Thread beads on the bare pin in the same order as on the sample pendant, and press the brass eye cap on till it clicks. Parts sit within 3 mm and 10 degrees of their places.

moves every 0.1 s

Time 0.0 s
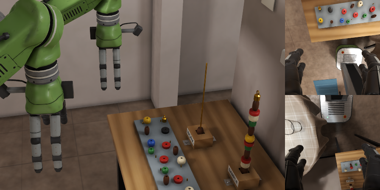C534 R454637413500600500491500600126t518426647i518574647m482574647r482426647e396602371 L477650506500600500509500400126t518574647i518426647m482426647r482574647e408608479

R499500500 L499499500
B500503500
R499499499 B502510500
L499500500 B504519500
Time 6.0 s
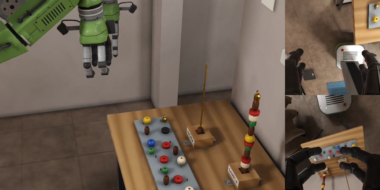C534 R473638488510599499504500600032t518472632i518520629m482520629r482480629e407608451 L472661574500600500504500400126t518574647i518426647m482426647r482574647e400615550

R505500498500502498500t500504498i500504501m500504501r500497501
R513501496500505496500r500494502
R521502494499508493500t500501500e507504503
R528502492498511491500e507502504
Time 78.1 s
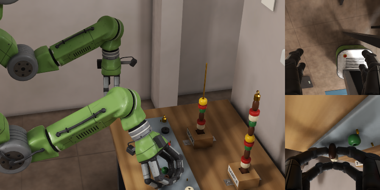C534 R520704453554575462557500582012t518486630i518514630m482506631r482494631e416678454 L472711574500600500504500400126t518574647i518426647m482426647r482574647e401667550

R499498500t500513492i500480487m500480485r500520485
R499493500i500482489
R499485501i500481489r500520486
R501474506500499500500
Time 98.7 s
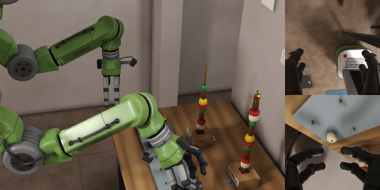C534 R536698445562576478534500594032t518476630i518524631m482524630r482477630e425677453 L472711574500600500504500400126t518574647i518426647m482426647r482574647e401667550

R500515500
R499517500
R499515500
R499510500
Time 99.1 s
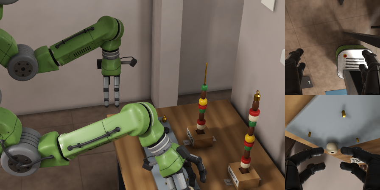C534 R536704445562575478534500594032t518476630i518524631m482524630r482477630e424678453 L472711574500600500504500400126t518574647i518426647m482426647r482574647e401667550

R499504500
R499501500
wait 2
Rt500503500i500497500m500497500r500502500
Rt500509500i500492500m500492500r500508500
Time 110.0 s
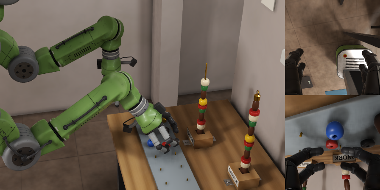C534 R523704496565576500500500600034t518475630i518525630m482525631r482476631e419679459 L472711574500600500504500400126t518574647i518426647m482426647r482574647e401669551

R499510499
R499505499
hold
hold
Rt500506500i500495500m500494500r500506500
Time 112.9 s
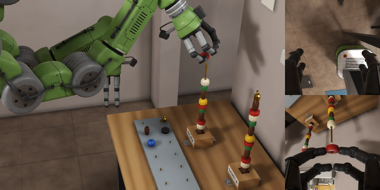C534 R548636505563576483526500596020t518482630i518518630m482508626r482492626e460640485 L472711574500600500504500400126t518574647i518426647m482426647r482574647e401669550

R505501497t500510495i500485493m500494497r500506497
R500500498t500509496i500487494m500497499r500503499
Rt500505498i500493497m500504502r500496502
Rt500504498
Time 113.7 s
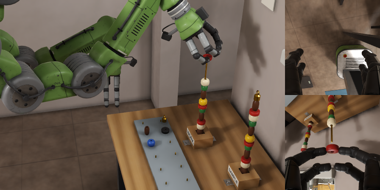C534 R549636505563575483526500597021t518482630i518519630m482511627r482489627e461641485 L472711574500600500504500400126t518574647i518426647m482426647r482574647e401669550

hold
Ri500492497m500499500r500501500
Rt500508497i500489496m500496499r500504499
R499500499
R499504498
R498508498
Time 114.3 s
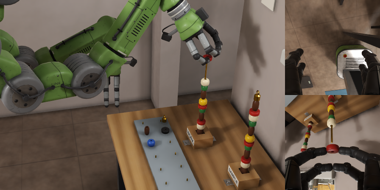C534 R549637504563575483526500597020t518483630i518519631m482508627r482493627e461641485 L472711574500600500504500400126t518574647i518426647m482426647r482574647e401669550

R499508498t500506498i500490496m500501501r500499501
R499506499500500500500
Ri500491497m500502501r500498501
R499501499t500505497i500492497m500502501r500498501
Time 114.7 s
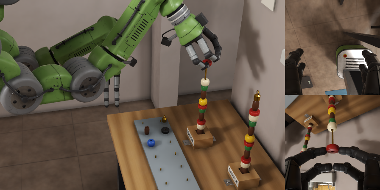C534 R549640504563575483526500597020t518483631i518519631m482508627r482492627e460643484 L472711574500600500504500400126t518574647i518426647m482426647r482574647e401669550

Rt500505498m500502501r500498501
Ri500492497m500502501r500498501
R499500499
R499506499
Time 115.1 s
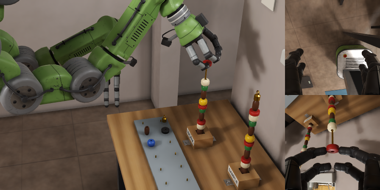C534 R549641504563575483526500597021t518483631i518519631m482511628r482489628e460643484 L472711574500600500504500400126t518574647i518426647m482426647r482574647e401669550

R499514500
R499520499
R499522499
R499518499
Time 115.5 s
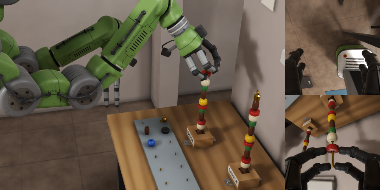C534 R549650504563576483526500597021t518483631i518519631m482511628r482489628e458648483 L472711574500600500504500400126t518574647i518426647m482426647r482574647e401669550

R499510499
R498504499
hold
hold
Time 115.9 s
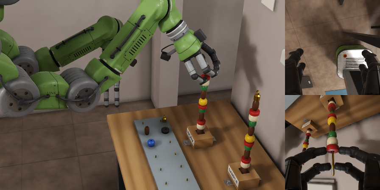C534 R549652504563575483526500597020t518483631i518519631m482511628r482489628e457650482 L472711574500600500504500400126t518574647i518426647m482426647r482574647e401669550

hold
Rt500504498i500494498
Rt500501499i500498499
Rt500499500i500501500
Rt500499500i500501500m500502500r500498500
Rt500498500i500502500m500503500r500497500
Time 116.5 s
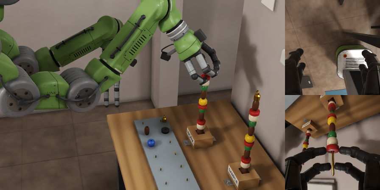C534 R549652504563576483526500597023t518481631i518521631m482511628r482489628e457650482 L472711574500600500504500400126t518574647i518426647m482426647r482574647e401669550

Rt500497500i500502500m500503500r500497500
Rt500495500i500505500m500508501r500492501
Rt500495499i500505499m500509501r500491501
Rt500497499i500502499m500508501r500492501
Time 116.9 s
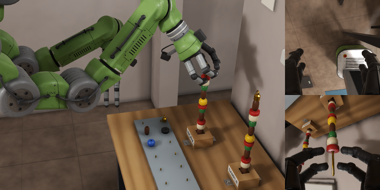C534 R549652504563576483526500597032t518476631i518525631m482518629r482482629e457650482 L472711574500600500504500400126t518574647i518426647m482426647r482574647e401669550

Ri500499499m500505501r500495501
Rt500501500i500498500
hold
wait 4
R499498500
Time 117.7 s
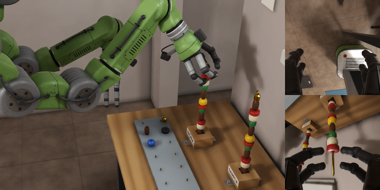C534 R549652504563576483526500597031t518476631i518524631m482523630r482477630e457650482 L472711574500600500504500400126t518574647i518426647m482426647r482574647e401669550

hold
R499499499
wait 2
R491499501
R480500504
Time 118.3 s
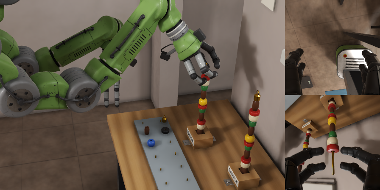C534 R548651505563575483526500597031t518476631i518524631m482523630r482477630e456651482 L472711574500600500504500400126t518574647i518426647m482426647r482574647e401669550

R467502508
R458506510
R458520508
R463535504
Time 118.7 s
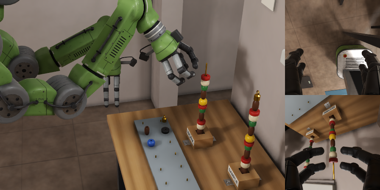C534 R532655508564575483526500597031t518476631i518524631m482523630r482477630e445657482 L472711574500600500504500400126t518574647i518426647m482426647r482574647e401669550

R469544501
R473547500
R473547500
R473546500
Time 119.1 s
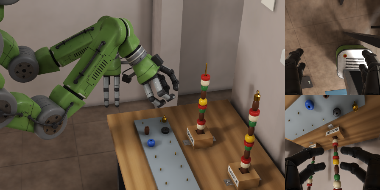C534 R519675509564575483526500597031t518476631i518524631m482523630r482477630e432669475 L472711574500600500504500400126t518574647i518426647m482426647r482574647e401669551

R474545500
R476542500
R481532500
R487521500
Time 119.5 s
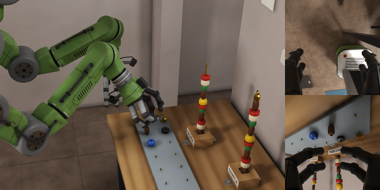C534 R510693509563575483526500597031t518476631i518524631m482523630r482477630e422676468 L472711574500600500504500400126t518574647i518426647m482426647r482574647e401669551

R494510499
hold
R499500500
hold
R499501500t500503500i500497500m500498500r500502500
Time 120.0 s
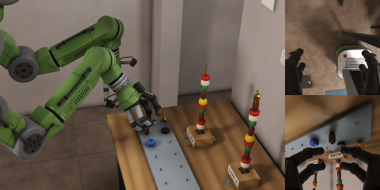C534 R508696509563575483526500597031t518476631i518524631m482523630r482477630e420677467 L472711574500600500504500400126t518574647i518426647m482426647r482574647e401669551

R499508500t500502499i500497499
R499516500t500506497i500491496m500491496r500509496
R500518500t500500499i500499500m500499500r500501500
R500515499t500504498i500492497m500493497r500507497
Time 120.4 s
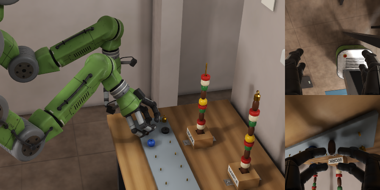C534 R508703510563576483526500597022t518480629i518518629m482518629r482482629e420678466 L472711574500600500504500400126t518574647i518426647m482426647r482574647e401669551

R499508499t500499502i500502502m500502502r500498502
Rt500501501i500497500m500497500r500503500
Rt500499502i500504502m500503502r500497502
hold
Rt500503500i500499501m500499501r500501501
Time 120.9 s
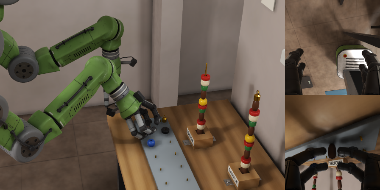C534 R508704509563576483526500597022t518481630i518518630m482518630r482482630e419679465 L472711574500600500504500400126t518574647i518426647m482426647r482574647e401669551

Rt500506500i500496501m500496501r500504501
hold
Rt500504500i500495500m500495500r500505500
Rt500498500i500499500m500495500r500505500
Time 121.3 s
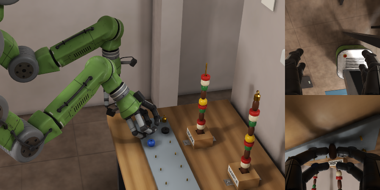C534 R508704509563576483526500597013t518486631i518515631m482514631r482486631e419679465 L472711574500600500504500400126t518574647i518426647m482426647r482574647e401669551

Rm500495500r500505500
Rm500495500r500505500
Rm500495500r500505500
Rm500495500r500505500
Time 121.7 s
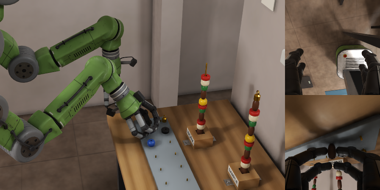C534 R508704509563576483526500597015t518484630i518515631m482508631r482492631e419679465 L472711574500600500504500400126t518574647i518426647m482426647r482574647e401669551

Rt500504499i500495498m500497498r500503498
Rt500509496i500487493m500490493r500510493
Rt500502500i500498499m500498499r500502499
Rt500506498i500492496m500491496r500509496
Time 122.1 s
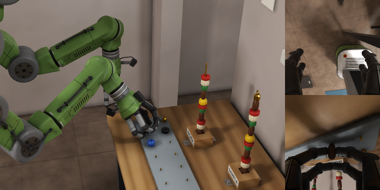C534 R508704509563576483526500597011t518486630i518513630m482506630r482494630e419679465 L472711574500600500504500400126t518574647i518426647m482426647r482574647e401669551

Rt500511494i500485491m500485490r500515490
Rt500514491i500481487m500481486r500519486
R499493499i500481488
R500485499t500513492i500480488m500480486r500520486
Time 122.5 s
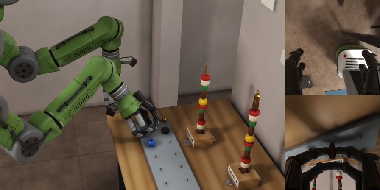C534 R508703509563576483526500597009t518487630i518513630m482506630r482494630e419678465 L472711574500600500504500400126t518574647i518426647m482426647r482574647e401669551

R503473499
R507464499
R513458499
R518456499
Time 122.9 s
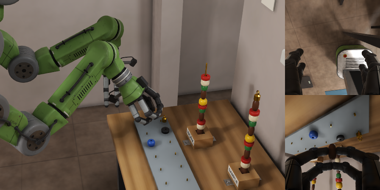C534 R511689509563575483526500597009t518487630i518513630m482506630r482494630e424675469 L472711574500600500504500400126t518574647i518426647m482426647r482574647e401669551

R520454499
R520454498
R519454498
R519454498
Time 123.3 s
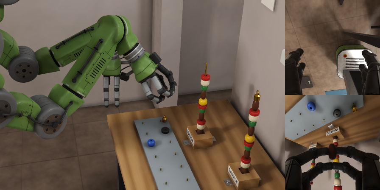C534 R520669509563576483526500597009t518487630i518513630m482506630r482494630e435667477 L472711574500600500504500400126t518574647i518426647m482426647r482574647e401669551

R520454498
R520454498
R519454498
R519455497
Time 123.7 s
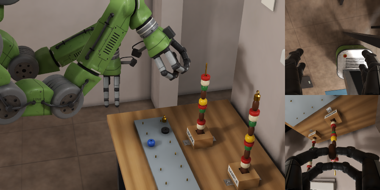C534 R529649509563576483526500597009t518487630i518513630m482506630r482494630e446654483 L472711574500600500504500400126t518574647i518426647m482426647r482574647e401669551

R522460496
R526467495
R528479493
R528490492
